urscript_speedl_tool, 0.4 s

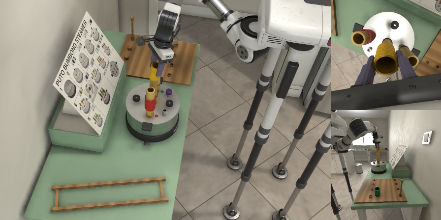R 21 1159 1151, -15 98 -8, -45 0 89, 42. Base. Camera 1481, 4 77 63, 100 -5 0

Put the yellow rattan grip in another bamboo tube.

speedl(in_tool([0.006, 0.000, 0.018, 0.02, -0.12, 0.00]), a=5)
rq_move(181)
set_base([0.000, 0.000, 0.000])
